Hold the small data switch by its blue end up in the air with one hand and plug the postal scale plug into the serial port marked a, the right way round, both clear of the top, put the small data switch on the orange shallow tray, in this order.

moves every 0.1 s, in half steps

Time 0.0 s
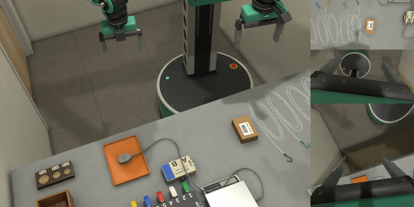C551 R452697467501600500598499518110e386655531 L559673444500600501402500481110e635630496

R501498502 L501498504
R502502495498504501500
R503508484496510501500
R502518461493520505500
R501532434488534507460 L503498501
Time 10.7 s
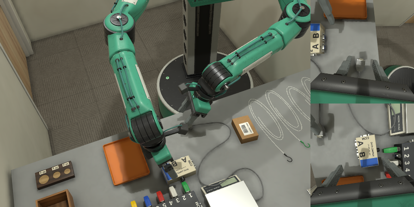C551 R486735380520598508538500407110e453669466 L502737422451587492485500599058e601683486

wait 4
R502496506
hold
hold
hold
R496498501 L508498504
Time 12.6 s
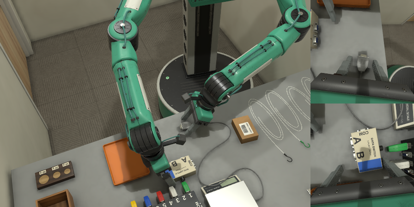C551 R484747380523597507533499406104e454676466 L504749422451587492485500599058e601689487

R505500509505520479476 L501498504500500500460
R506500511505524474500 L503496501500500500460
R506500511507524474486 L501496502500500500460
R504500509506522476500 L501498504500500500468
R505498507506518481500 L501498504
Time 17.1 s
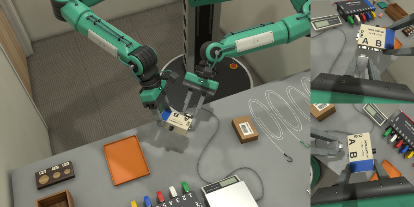C551 R486721411527589463468473409060e406660495 L508727420463568436409487539030e615683487

L498494488
L498494490500500500500
hold
hold
hold
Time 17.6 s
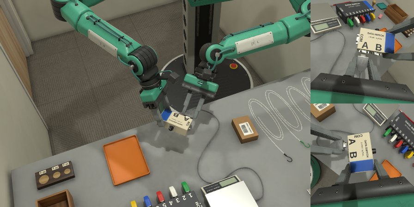C551 R486721411527589463468473409060e406660495 L507726417463568436409488540030e614683487

hold
L501496502
L500496500
L499494498
L499494498498502501500
R503498503 L499494498
R504498505500498500500 L499496496
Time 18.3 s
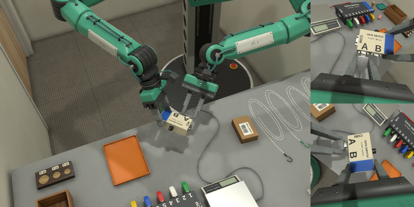C551 R486721411527589463467472410060e406660495 L507726417463568436409488540030e614683487

R505498507 L499494496
R505498509502496499500 L497492497498500501500
R508500510503494501500 L496490495
R509502514503492501500 L496490495496500501500
R510502515504490500500 L497490493
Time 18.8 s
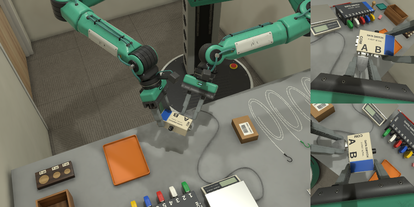C551 R486721410526589463467472410060e406660495 L507725416463568437409488540030e613682486

R513504517506488500500 L495488493495502504500
R513506518 L496488491
R514506520507488502500 L495488491
R514506520507486502500 L494488489494500502500
hold
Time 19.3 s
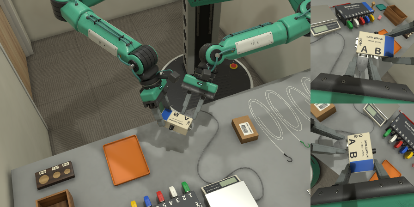C551 R486721411527589463468472409060e406660495 L507725416463568437409488540030e613682486

hold
R512506515506490500500 L495492493
R509504512504494500500 L498494494496502501500
R505502509503496501500 L497496497
R504500505502498499500 L497498499498500501500
R501498502500500500500 L501500502500500500500
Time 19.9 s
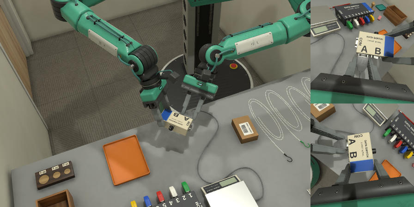C551 R486721411527589463468472410060e406660495 L506725415463567436409488540030e613683486

R500496500497502499500 L501500504
R500496500 L501500504503500501500
hold
R500496500500502500500
hold
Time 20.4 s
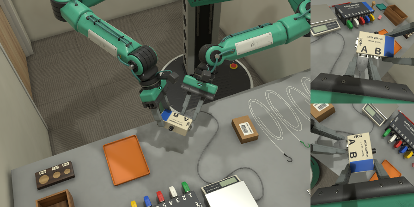C551 R486721410527589463467472410060e406661496 L506726415462568437409487540030e613683486

hold
R498496501498502501500 L504498505499500498500
L503498503499500498522
hold
hold
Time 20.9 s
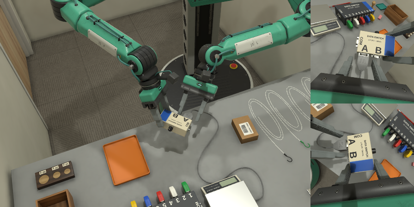C551 R485721410526589462466472410060e406661496 L506726415463568437409488540052e612683486

hold
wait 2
L504496505
L507488512
L513476523
L523452551e541474502
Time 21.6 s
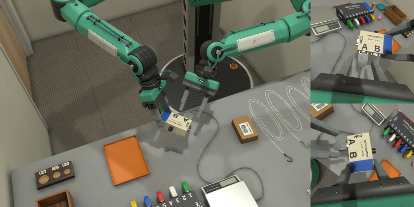C551 R486721410526589462466472410060e406660496 L508723418463568437409488540052e615682487

R499498503 L533436571e550466503
R492500501499504498500 L529448560e537474503
R479508495500512496500 L514472533e518488502
R456520486505524490500 L504490511500500500500e504496500
R434530478505534485500
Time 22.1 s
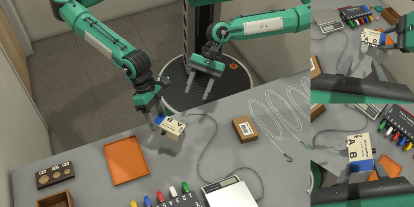C551 R479725408526588461454476414060e404662497 L513714428463568437409488540052e623676487

R419536473506542481500 L501498502
R415538472506546481500
R437526481503534486500e488508513
R464514490502520493500
R487506494500510496500e500524500 Le497500499
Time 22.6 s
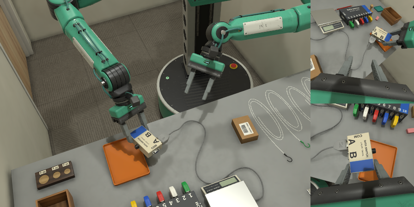C551 R462733403524587457429485431060e400665503 L513714428463568437409488540052e623676487

R490506495502510495500e498564507
R482508496502512495500e497582514
R477506496500512494500e499578515 L501496502
R477506496500510494500e505578513
R479504495500510496500e511578511
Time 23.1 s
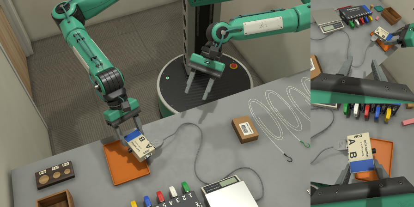C551 R457735401524587456422490438060e400683506 L513714428463568437409488540052e623676487

R479506495500512496500e514568508
R476508492500514494500e518574508
R464512490501520491500e529594510
R453518488503524490500e538600511
R453520488503524490500e541586508
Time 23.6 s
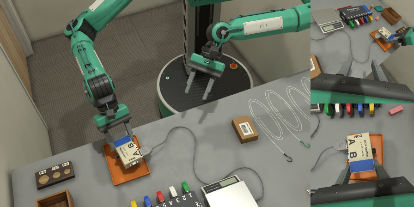C551 R448739398523586454413497451060e405705510 L513714428463568437409488540052e623676487

R464514490502520493500e535562502
R479506495500514496500e523538500
R492498496e515518494
hold
hold
